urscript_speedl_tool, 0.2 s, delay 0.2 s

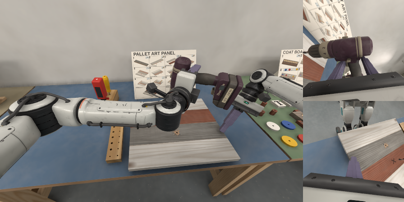R 333 464 348, -41 87 -29, -85 -24 48, 0. L 166 228 423, 49 7 87, 6 -100 5, 59. Base. Head 0 40. Camera 516, 0 64 77, 100 0 0

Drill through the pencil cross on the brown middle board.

speedl(in_tool([0.000, 0.000, 0.000, 0.00, 0.00, 0.00]), a=5) # right
rq_move(255) # right
speedl(in_tool([0.000, 0.000, 0.000, 0.00, 0.00, 0.00]), a=5) # left
rq_move(156) # left
set_base([0.000, 0.000, 0.00])
set_head([0.00, 0.00])
